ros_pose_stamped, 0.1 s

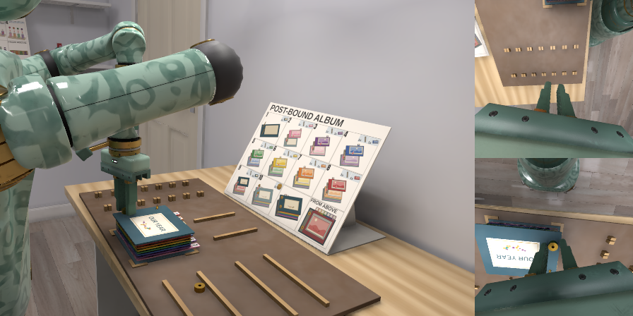R 356 61 69, 0 0 -100, -31 95 0, 24. L 436 262 208, 1 0 -100, -95 30 -1, 13. Camera 111 -741 401, 53 81 -25, 84 -54 5
right_pose: {position: {x: 0.3564, y: 0.0613, z: 0.0688}, orientation: {x: -0.156, y: 0.988, z: 0.002, w: 0.002}}
right_gripper: {position: 0.0240}
left_pose: {position: {x: 0.4360, y: 0.2625, z: 0.2084}, orientation: {x: -0.592, y: 0.806, z: -0.004, w: 0.002}}
left_gripper: {position: 0.0128}

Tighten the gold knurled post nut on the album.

right_pose: {position: {x: 0.3562, y: 0.0612, z: 0.0684}, orientation: {x: -0.360, y: 0.933, z: 0.002, w: 0.001}}
left_pose: {position: {x: 0.4363, y: 0.2622, z: 0.2087}, orientation: {x: -0.592, y: 0.806, z: -0.004, w: 0.002}}
